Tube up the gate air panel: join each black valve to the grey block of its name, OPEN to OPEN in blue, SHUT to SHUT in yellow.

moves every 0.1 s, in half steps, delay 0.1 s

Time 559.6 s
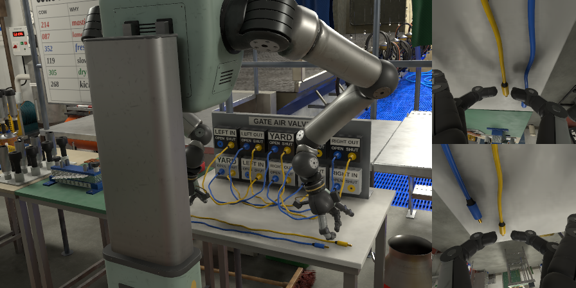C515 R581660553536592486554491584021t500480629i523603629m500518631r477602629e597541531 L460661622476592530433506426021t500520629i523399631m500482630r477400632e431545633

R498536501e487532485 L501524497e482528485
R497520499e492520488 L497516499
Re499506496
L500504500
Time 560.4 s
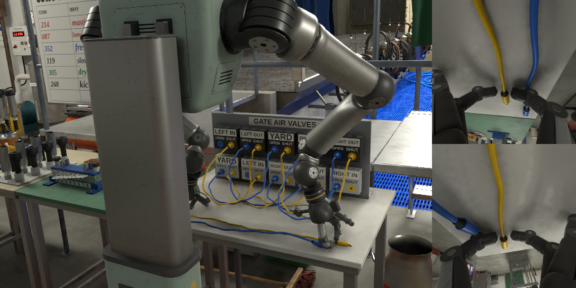C515 R581665553536592485554492584018t500481628i523603629m500517631r477602629e595546529 L460664622477592530433508426019t500519629i523399631m500483630r477401632e429548631

R505504496m500495500 Lt500498500i500498498m500505500r500497497
Rt500503501m500495500 L504504501t500501500m500505500
R501504497m500495500 L504506501m500505500
Rt500502501m500495500 L503506501m500505500
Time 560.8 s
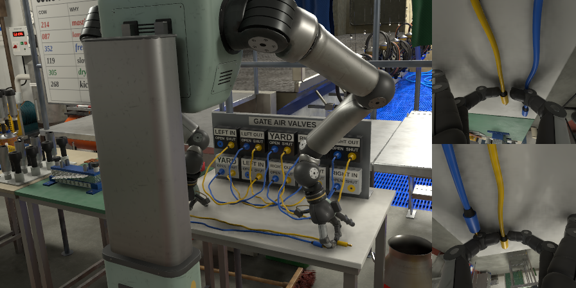C515 R581665553536592485554492584008t500485627i523603629m500511631r477602629e595546528 L460665622477592531433507426012t500519628i523400632m500489630r477401632e429548631

R502506499t500502502m500495500 L502506499m500505500
Rt500502502m500495500 L502506499m500505500
Rt500500501i500499501m500497499 Lm500505500
Rt500504498i500495504m500490494r500497502 Lm500502500
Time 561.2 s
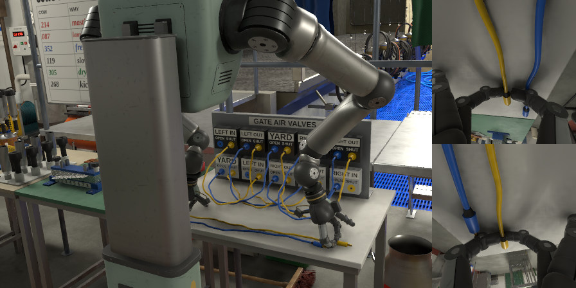C515 R581665553536592485554492584004t500487628i523603629m500508631r477602629e595546528 L460665622477592530433507426007t500519628i523400632m500494630r477401633e429548631

Rt500509495i500494505m500484489r500494505 Lt500496500i500498498m500504498r500497497
Rt500510495i500494505m500482488r500494505 Lt500491498i500501501m500509494r500499500
Ri500494505m500483489r500494505 Lt500487496i500504503m500514490r500503502
Rt500513493i500494505m500479484r500494505 Lt500482491i500505504m500521483r500504503
